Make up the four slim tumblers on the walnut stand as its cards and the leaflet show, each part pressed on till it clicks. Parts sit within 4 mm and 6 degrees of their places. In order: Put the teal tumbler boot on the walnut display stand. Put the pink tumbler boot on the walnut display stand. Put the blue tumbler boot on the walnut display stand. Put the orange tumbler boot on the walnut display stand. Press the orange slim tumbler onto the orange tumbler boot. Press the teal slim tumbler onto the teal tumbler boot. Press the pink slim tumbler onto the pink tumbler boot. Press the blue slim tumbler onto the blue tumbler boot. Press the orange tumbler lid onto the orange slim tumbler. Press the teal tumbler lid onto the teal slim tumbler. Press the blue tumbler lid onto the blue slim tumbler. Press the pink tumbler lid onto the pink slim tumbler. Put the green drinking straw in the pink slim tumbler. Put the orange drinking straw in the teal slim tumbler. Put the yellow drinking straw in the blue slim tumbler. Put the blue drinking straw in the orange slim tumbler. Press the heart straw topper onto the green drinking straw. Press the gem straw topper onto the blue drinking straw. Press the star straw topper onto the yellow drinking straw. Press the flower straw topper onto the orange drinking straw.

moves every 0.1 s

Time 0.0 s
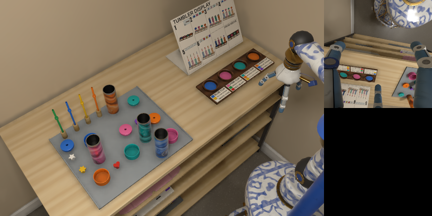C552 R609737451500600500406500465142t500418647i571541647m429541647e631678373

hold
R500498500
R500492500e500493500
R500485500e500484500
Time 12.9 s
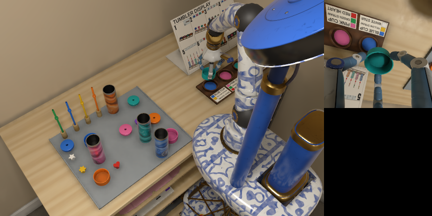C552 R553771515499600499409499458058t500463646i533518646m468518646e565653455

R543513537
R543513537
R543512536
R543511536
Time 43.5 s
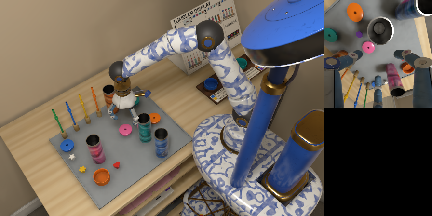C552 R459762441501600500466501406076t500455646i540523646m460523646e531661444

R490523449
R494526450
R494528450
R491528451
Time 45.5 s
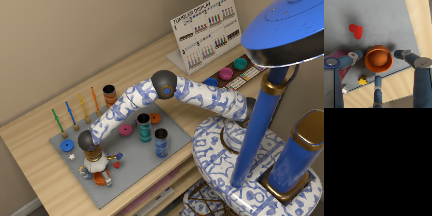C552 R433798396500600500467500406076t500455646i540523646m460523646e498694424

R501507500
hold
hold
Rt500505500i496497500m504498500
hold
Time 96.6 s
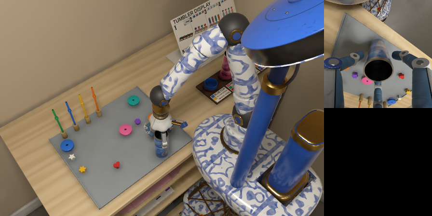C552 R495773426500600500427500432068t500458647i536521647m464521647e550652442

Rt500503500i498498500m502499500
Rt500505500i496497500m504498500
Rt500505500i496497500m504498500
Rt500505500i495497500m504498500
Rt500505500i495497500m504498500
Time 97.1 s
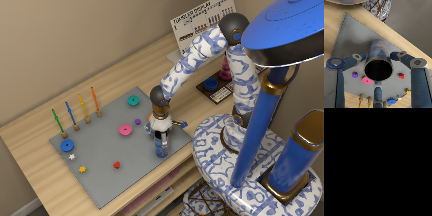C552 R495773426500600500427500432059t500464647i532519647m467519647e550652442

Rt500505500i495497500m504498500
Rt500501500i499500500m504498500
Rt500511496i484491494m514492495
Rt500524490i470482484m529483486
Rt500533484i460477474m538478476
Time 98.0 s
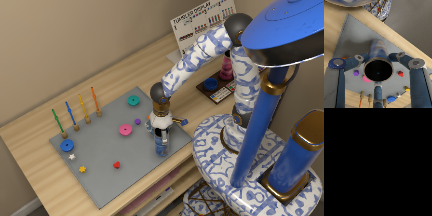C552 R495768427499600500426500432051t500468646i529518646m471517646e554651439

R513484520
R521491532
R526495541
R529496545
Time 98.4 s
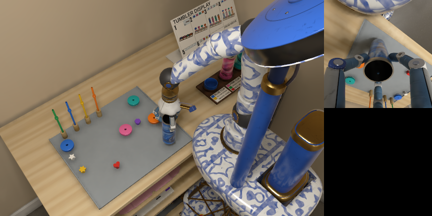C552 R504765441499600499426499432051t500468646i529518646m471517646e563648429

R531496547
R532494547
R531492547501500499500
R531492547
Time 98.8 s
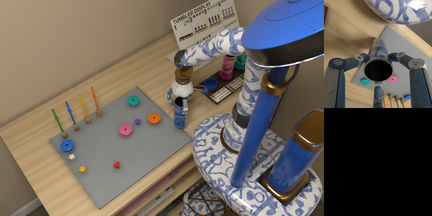C552 R517762461499600499426499432051t500468646i529518646m471517646e567647423

R531492548
R531493548
R531494547
R532495547
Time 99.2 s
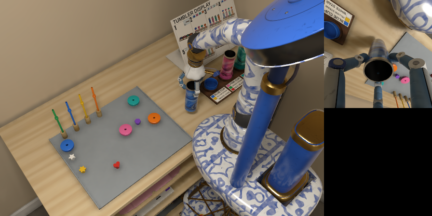C552 R530760481499600499426498432051t500468646i529518646m471517646e568647427

R532495548
R531495548
R531495548
R531493547
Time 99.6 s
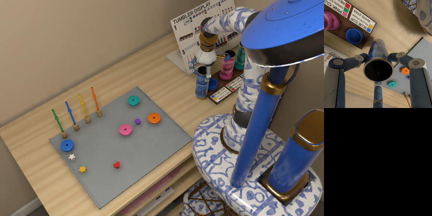C552 R543758501499600499426498432051t500468646i529518646m471517646e570648438

R531491547i463475476
R528492543e512507526
R523495536
R517502526
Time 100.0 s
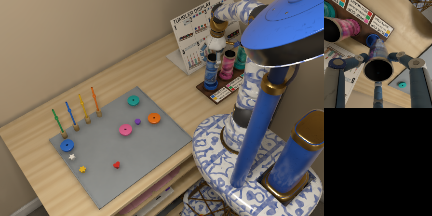C552 R554755517499600499426499432051t500468646i529517646m471517646e574651449

R510507516
R504506508
hold
R500500500
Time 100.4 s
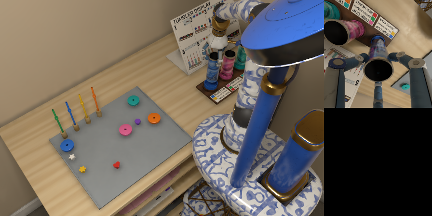C552 R556757520499600499426499432051t500468646i529517646m471517646e576653454

hold
hold
hold
R500510501
R500521501
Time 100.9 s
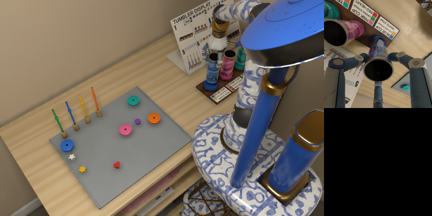C552 R556761521500600500426499432051t500468646i529517646m471517646e576653455

R501522501
R501517501
R500516500
R500517500
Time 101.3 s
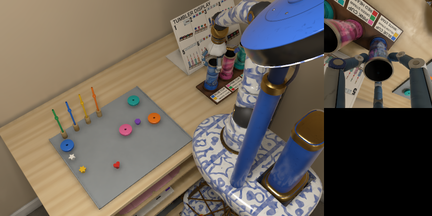C552 R556769521500600499426499432051t500468646i529517646m472517646e576655460

R500515500
R500511500
R500512499
R500515500
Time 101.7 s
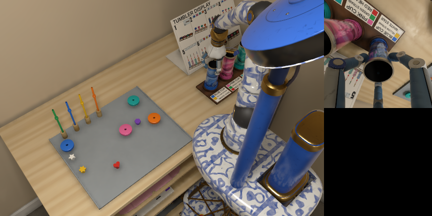C552 R556771521500600500426500432050t500468646i529517646m472517645e576656462

R500514500i461478477
hold
hold
R501506500t500516495i479487492m520488493
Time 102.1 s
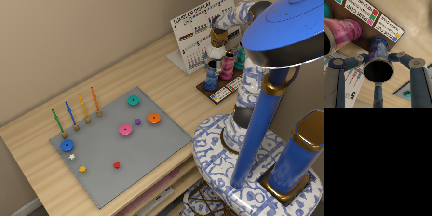C552 R556772521500600500427500432050t500468646i529517645m472517645e576656462

R501501500t500499500i500499500m501500500
R500501500i501500500m500500501
R500501500t500499500m499500500
Rt500499500i501500500m499500500
R501499500t500498500i501500500m499501500
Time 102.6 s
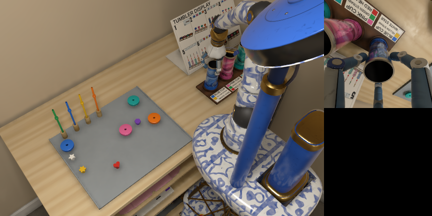C552 R556772521500600500426499432056t500465646i532519646m470519646e576656462

R500491500t500493500i504502500m495502500
R500483499i505503501m493503501
R500478499i504502501m495502501
R499477500t500498501i501501501
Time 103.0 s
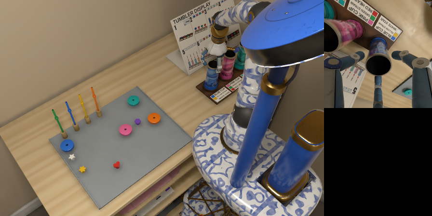C552 R556766521500600500426500432067t500459646i536521647m464521646e576655458

R496478498
R492479494
R482483486
R471489479
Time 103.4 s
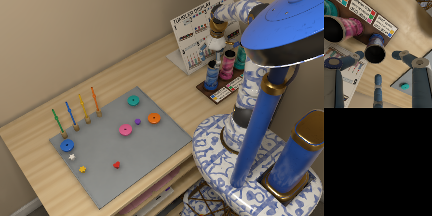C552 R552757518500600500426500432068t500458647i536521647m464521647e574652452

R462498473
R459506471
R458513470
R459517471
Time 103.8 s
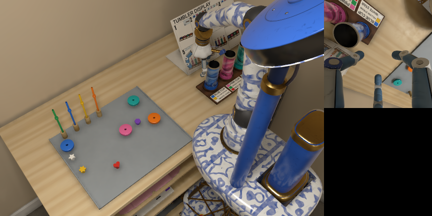C552 R535759506500600500426500432068t500458647i536521647m464521647e570651448

R460521471
R460524472
R461525472
R461526472
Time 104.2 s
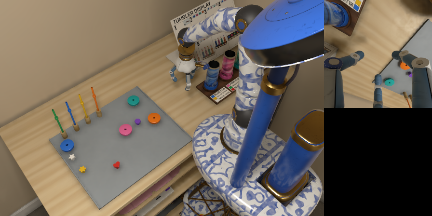C552 R519769494500600500426500432068t500458647i536521647m464521647e564653452

R461526472
R461525472
R460523471
R461522471
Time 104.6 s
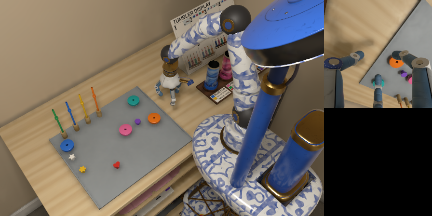C552 R502779482501600500426500432068t500458647i536521647m464521647e553657458

R462522472
R465522475
R473522481
R484521488
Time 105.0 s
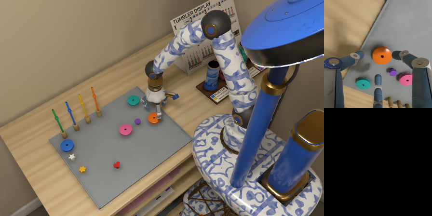C552 R488789471501600500426500432068t500458647i536521647m464521647e539664461

R492513494
hold
hold
hold
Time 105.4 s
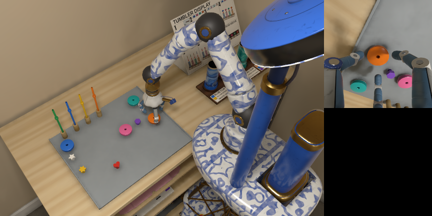C552 R486792470500600500427500432068t500458647i536521647m464521647e536666462

R500509500
R500519500
R500522500
R500518500
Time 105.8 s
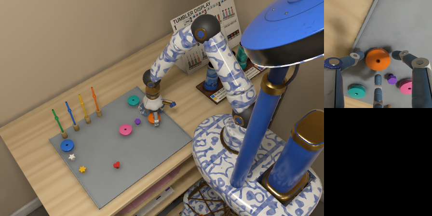C552 R486799470500600500427500432068t500458647i536521647m464521647e532669463

R501510500
hold
R500500500
hold
Rt500503500i497498500m502498500
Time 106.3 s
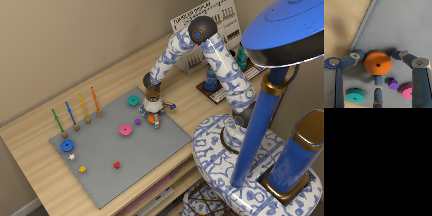C552 R486801470500600500427500432068t500458647i536521647m464521647e531671464

Rt500505500i495497500m504497500
Rt500505500
Rt500506500i495497500m504498500
Rt500506500i495497500m504498500
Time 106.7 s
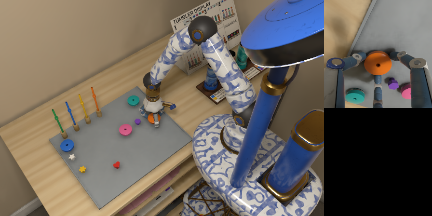C552 R486801470500600500427500432059t500463647i532519647m467519647e531671464

Rt500503500i498499500m504498500
Rt500507498i491495497m508495498
Rt500519493i476486489m523486490
Rt500530486i463478478m536479480
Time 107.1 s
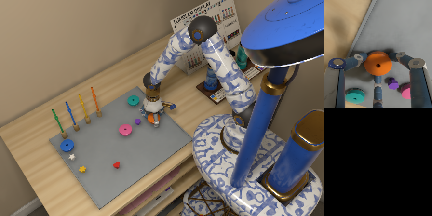C552 R486801470500600500427500432053t500466647i529517646m469518646e531671464

Rt500532484i461477475m539478476
R500498500i462477476m539478477
R501489500t500530486i463476477
R503479502
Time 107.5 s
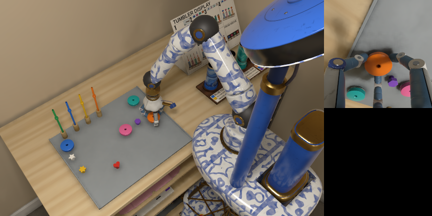C552 R486798470500600500427500432052t500468646i528519646m469518646e532669463

R510469507
R517463514
R526462521
R533464526
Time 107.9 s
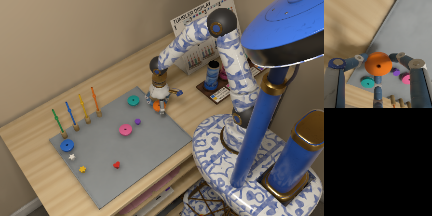C552 R494783477499600500427500432052t500468646i528519646m469518646e545661460

R537468529
R539471530
R541473531i464475476m540479476
R542475532
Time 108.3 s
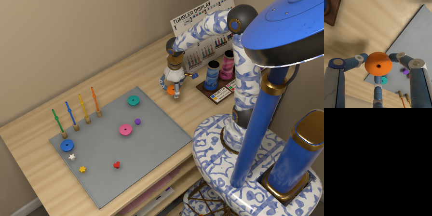C552 R511771489499600500426499432052t500468646i528518646m469518646e559654455

R542476533
R541478533
R542479533
R543481533
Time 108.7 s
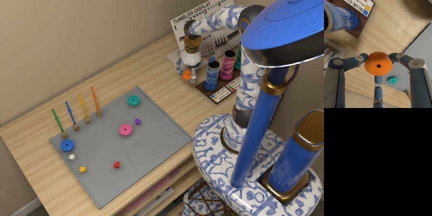C552 R528762503499600500426499432052t500468646i529518646m470518646e567652450

R544482534
R543484533
R543486533
R545487534
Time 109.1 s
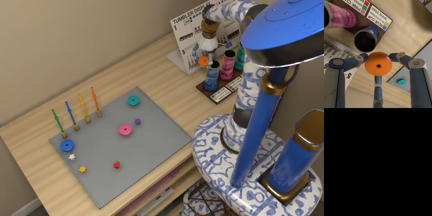C552 R547755517499600499427499432052t500468646i529518646m470518646e572652451

R545489535
R545491535e517507518
R545493535
R546494535
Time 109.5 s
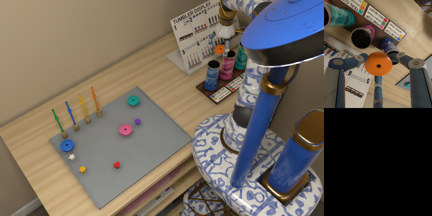C552 R563752531499600499426499432052t500468646i529518646m470518646e579655459

R545496534
R545497534
R545498534501500499500
R545498534
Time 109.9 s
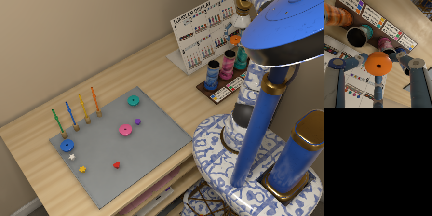C552 R585750547499600499427499432052t500468646i529518646m470518646e587661469

R545498534
R546498535
R545497535
R544495534
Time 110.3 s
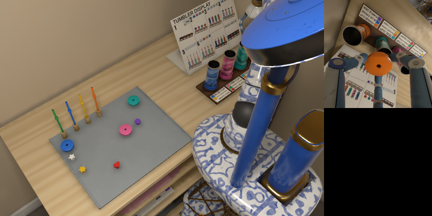C552 R604749562500600499427499432052t500468646i529518646m470518646e594672481

R541496532
R536499528
R525505520
R515510513
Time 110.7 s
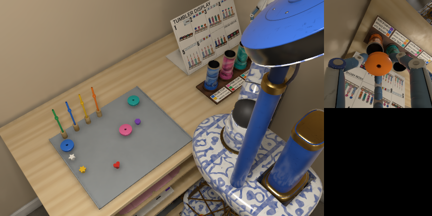C552 R618750572499600499427499432052t500468646i529518646m470518646e600689493

R506508507
R502503503
hold
hold
R500511500
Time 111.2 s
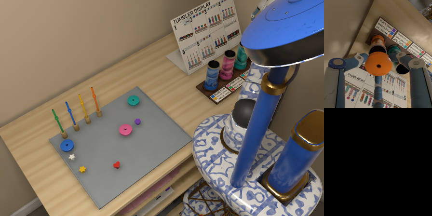C552 R619751573500600500427500432052t500468646i529518646m470518646e600693494

R500522501
R500525502
R500521502
R500516501
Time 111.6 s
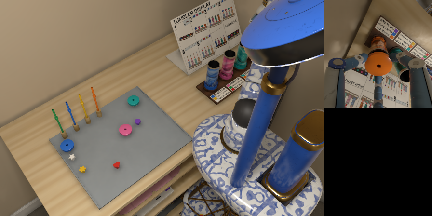C552 R619760574500600500427500432052t500468646i529518646m470518646e601694495

R500513499
R500510500
R500509500
R500511500
